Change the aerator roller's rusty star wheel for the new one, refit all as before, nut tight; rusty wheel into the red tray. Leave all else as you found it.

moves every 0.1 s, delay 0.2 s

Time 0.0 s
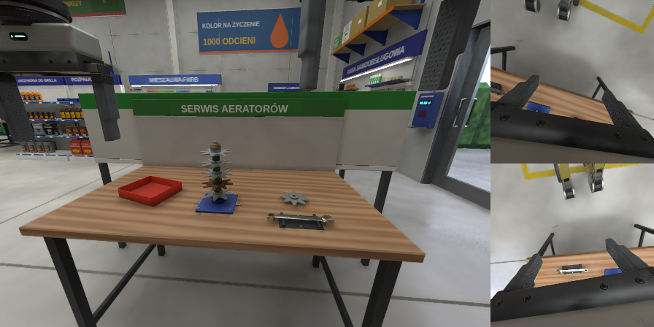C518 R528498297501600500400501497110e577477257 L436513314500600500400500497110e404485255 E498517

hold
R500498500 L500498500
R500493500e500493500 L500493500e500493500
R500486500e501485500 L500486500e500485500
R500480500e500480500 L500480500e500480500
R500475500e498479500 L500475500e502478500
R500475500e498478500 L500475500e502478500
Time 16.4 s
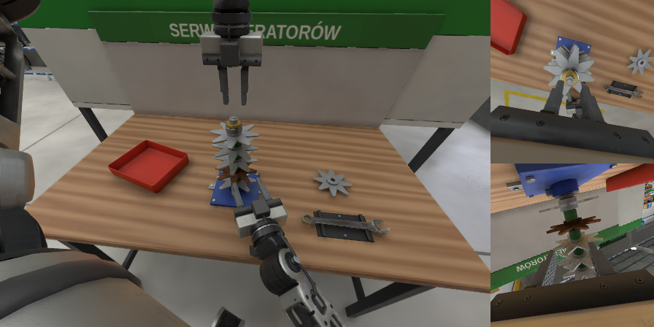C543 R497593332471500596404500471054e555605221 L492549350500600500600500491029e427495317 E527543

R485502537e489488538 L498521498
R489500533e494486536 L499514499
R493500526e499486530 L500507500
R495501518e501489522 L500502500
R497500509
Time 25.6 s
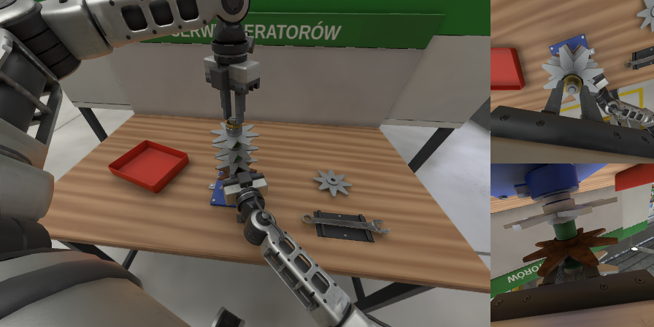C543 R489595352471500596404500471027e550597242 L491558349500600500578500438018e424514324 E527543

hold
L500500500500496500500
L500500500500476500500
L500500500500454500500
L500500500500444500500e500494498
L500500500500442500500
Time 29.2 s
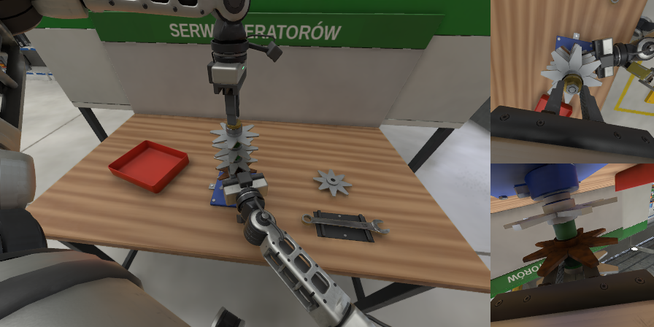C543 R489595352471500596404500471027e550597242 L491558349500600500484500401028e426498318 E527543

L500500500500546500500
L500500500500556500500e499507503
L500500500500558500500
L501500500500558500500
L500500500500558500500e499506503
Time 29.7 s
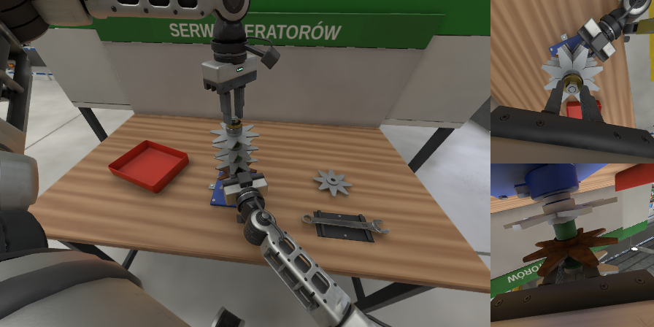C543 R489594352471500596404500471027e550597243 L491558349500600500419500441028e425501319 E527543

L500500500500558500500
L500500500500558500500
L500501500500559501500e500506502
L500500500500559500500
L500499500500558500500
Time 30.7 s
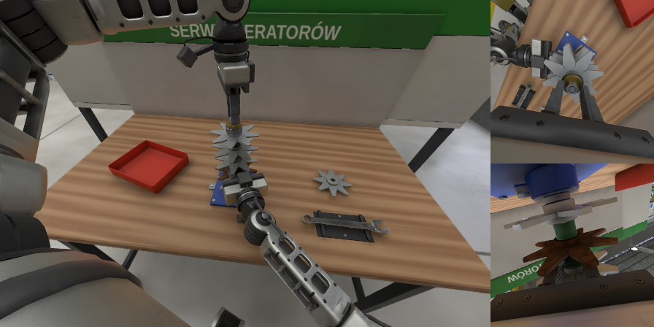C543 R489595352471500596404500471027e550597242 L491558349500600500498500600028e424509322 E527543

L500500500500559500500
L500500500500558500500e500504501
L500500500500558500500
L500500500501559500500
L500500500500558500500e499504501
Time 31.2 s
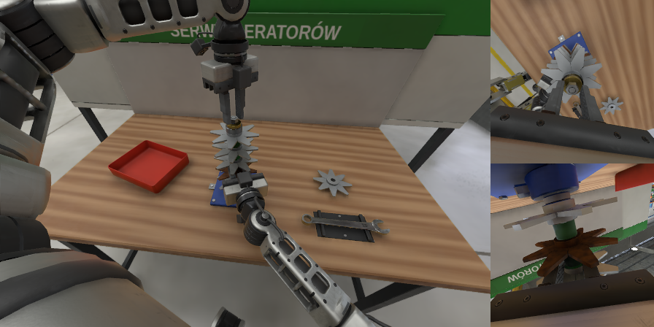C543 R489595352471500596404500471027e550597242 L491557349500600500588500548028e424511323 E527543

L500500500500558500500
L501500500500559500500
L500501500500555500500e500503501
L500500500500534500500
L500499500500512500500
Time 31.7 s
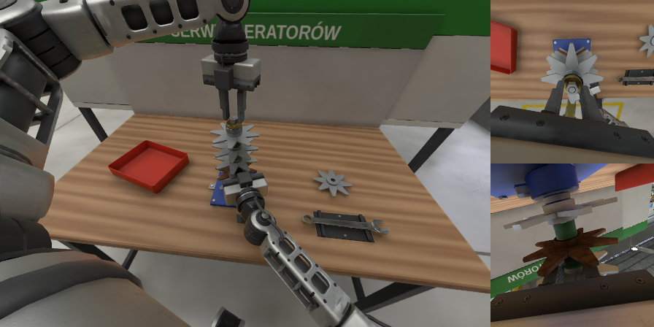C543 R489595351471500596404500471027e550597242 L491558349500600500584500446028e424514324 E527543

L500500500
hold
L500500500500500500485
hold
hold
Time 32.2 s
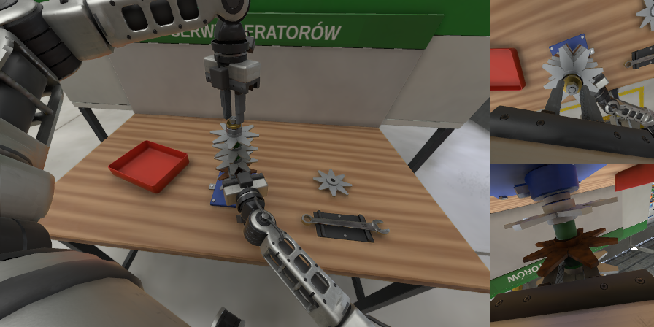C543 R489595352471500596404500471027e550597242 L491558349500600500578500437018e424514324 E527543

hold
L500500500500496500500
L500500500500475500500
L500500500500454500500
L500500500500444500500e500494498
L500500500500442500500
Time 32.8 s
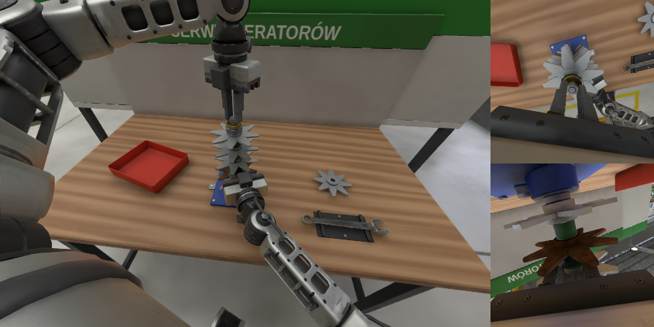C543 R489595352471500596404500471027e550597242 L491558349500600500591500459018e424514324 E527543

L500500500500442500500
L500500500500442500500e500494498
L500500500500442500500
L500500500500442500500
L500500500500442500500e500494498
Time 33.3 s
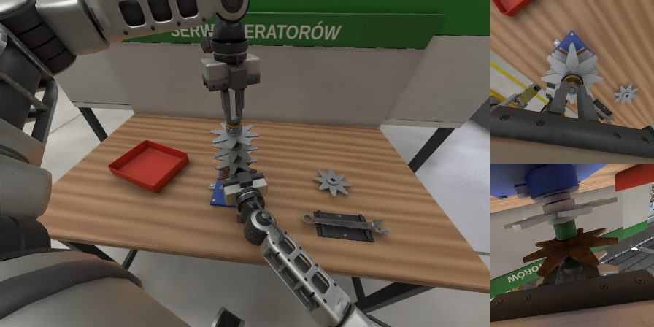C543 R489595352471500596404500471027e550597242 L491557349500600500580500561018e424510323 E527543

L500500500500441500500
L500500500500441500500
L500500500500442500500e501493498
L500500500500442500500
L500500500500442500500
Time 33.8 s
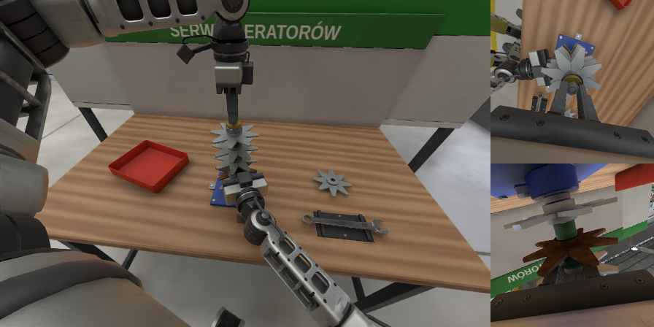C543 R489595352471500596404500471027e550597242 L491557349500600500483500599018e424507322 E527543

L500500500500442500500e500493497
L500500500500442500500
L500500500500442500500
L500500500500442500500e502492497
L500500500500441500500
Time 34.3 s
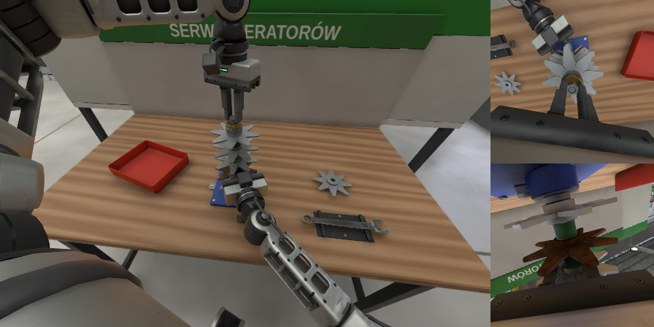C543 R489595352471500596404500471027e550597242 L491557349500600500405500531018e424505321 E527543

L500500500500441500500
L500500500500442500500e501492497
L500500500500442500500
L500500500500442500500e502491496
L500500500500446500500
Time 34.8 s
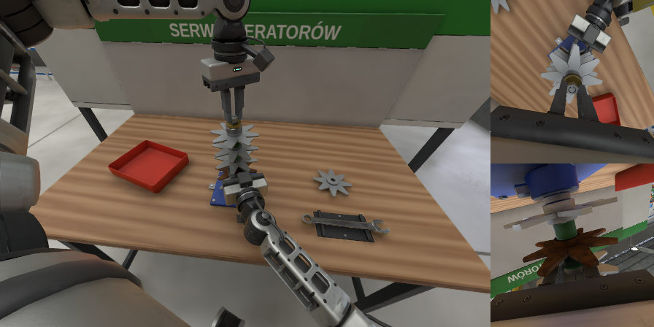C543 R489595352471500596404500471027e550597242 L491558349500600500428500430018e425500319 E527543

L500500500500466500500
L500500500500487500500
hold
hold
L500500500500501500510
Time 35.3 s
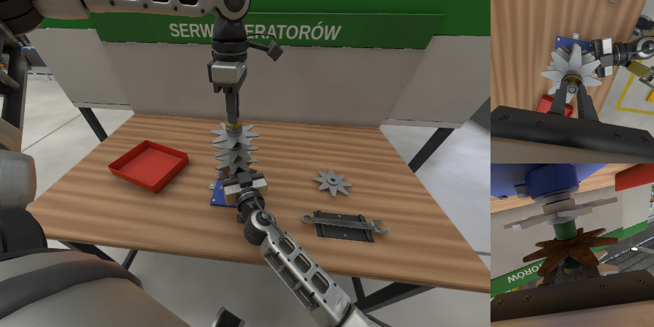C543 R489595351471500596404500471027e550597242 L491557349500600500484500401018e426498318 E527543

hold
hold
hold
L500500500500504500500
L500500500500524500500
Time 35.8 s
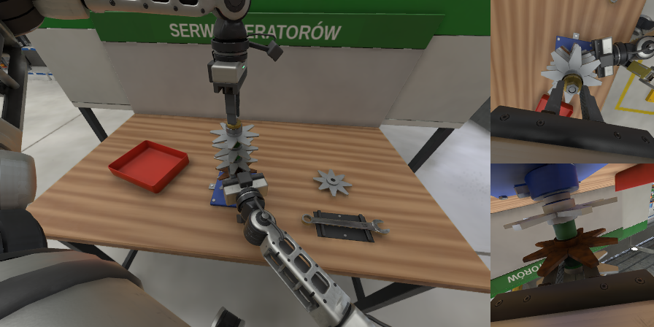C543 R489595352471500596404500471027e550597242 L491557349500600500483500401028e426498318 E527543

L500500500500545500500e498505502
L500500500500556500500
L500500500500558500500
L500501500500558500500e499507503
L500500500500559500500
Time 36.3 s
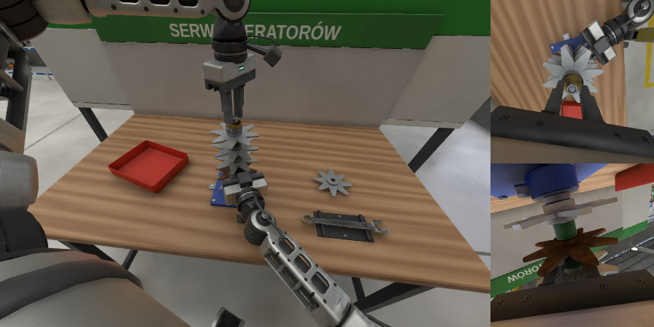C543 R489595352471500596404500471027e550597242 L491557349500600500425500434028e425502320 E527543

L500499500500559500500
L500500500500558500500e499506502
L500500500500558500500
L500500500500558500500
L500500500500558500500e500505502
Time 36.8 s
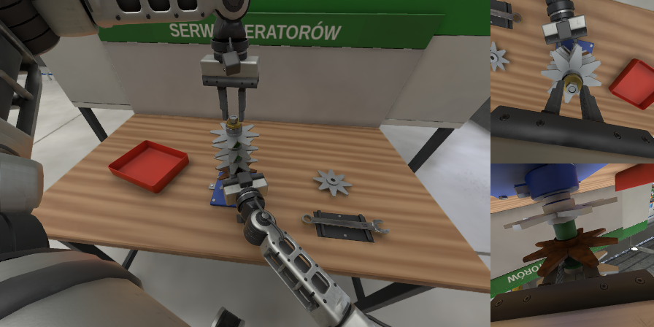C543 R489594351471500596404500471027e550597242 L491557349500600500406500535028e424505321 E527543

L500500500500559500500
L500500500500559500500
L500501500500558500500e500504502
L500500500501558500500
L500499500501558500500
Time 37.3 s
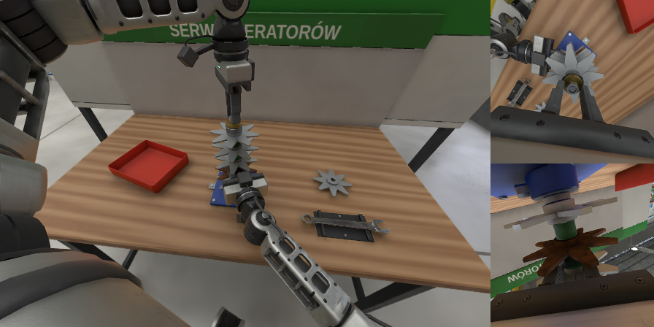C543 R489594351471500596404500471027e550597242 L491557349500600500489500599028e424508322 E527543

L500500500500558501500e501505502
L500501500500559501500
L501500500500559500500e500504501
L500500500500558500500
L500500500500558500500
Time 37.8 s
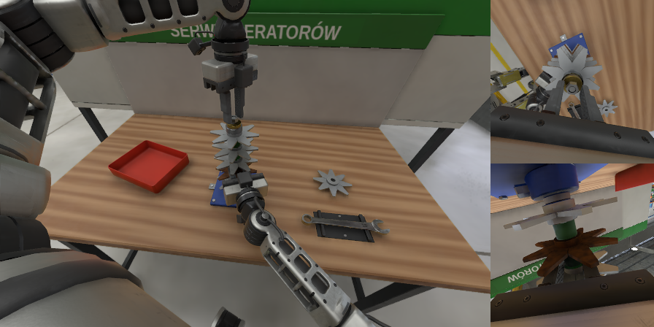C543 R489595352471500596404500471027e550598242 L491557349500600500583500556028e424511323 E527543

L500500500500558500500e500503501
L500500500500558500500
L500500500500555500500
L500501500500535500500
L500500500
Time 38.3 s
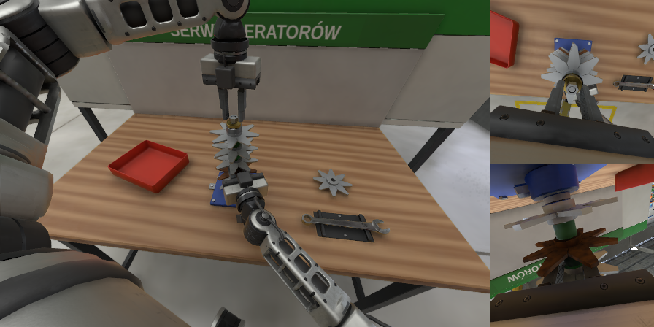C543 R489595352471500596404500471027e550597243 L491557349500600500588500453028e424514324 E527543

hold
hold
L500500500500500500485
hold
hold
